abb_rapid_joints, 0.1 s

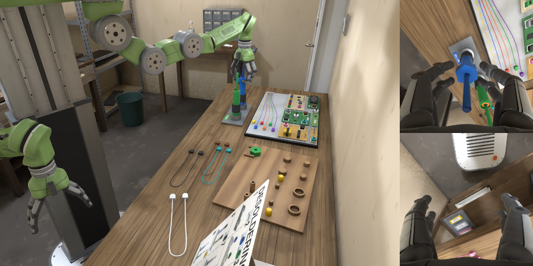R joints -15 -57 60 110 120 148 49, 272 -145 842, 0 0 -100, 9 100 0, 126, tips 18 -74 147, 18 74 147, -18 74 147, -18 -74 147. L joints 80 48 40 17 131 132 -131, 180 789 970, 0 0 -100, 100 -3 0, 47, tips 19 32 146, 18 -31 146, -18 -32 146, -18 31 146. Torso joints 679. Base. Camera 959 -232 1427, -63 58 -51, 69 72 -3
T_ROB_R: MoveAbsJ [-14.6,-57.4,60.2,110.0,119.9,148.1,49.3], vmax, fine, tool0;
T_ROB_R: g_MoveTo 126.1;
T_ROB_R: Set_thumb [18.4,-73.8,146.7];
T_ROB_R: Set_index [18.4,73.7,146.7];
T_ROB_R: Set_middle [-18.4,73.7,146.7];
T_ROB_R: Set_ring [-18.4,-73.6,146.7];
T_ROB_L: MoveAbsJ [80.5,47.8,39.6,17.4,131.4,132.5,-131.0], vmax, fine, tool0;
T_ROB_L: g_MoveTo 46.9;
T_ROB_L: Set_thumb [18.9,31.7,146.0];
T_ROB_L: Set_index [18.4,-31.2,146.2];
T_ROB_L: Set_middle [-18.4,-31.6,146.0];
T_ROB_L: Set_ring [-18.4,31.0,146.4];
Set_torso [678.6];
Set_base [0.0,0.0,0.0];

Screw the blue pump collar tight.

T_ROB_L: MoveAbsJ [80.4,47.5,36.1,23.3,128.9,135.8,-105.9], vmax, fine, tool0;
T_ROB_L: g_MoveTo 44.7;
T_ROB_L: Set_thumb [18.9,29.8,146.5];
T_ROB_L: Set_index [18.4,-27.3,145.7];
T_ROB_L: Set_middle [-18.4,-28.2,146.0];
T_ROB_L: Set_ring [-18.4,27.1,146.0];
Set_base [-0.1,0.1,0.0];
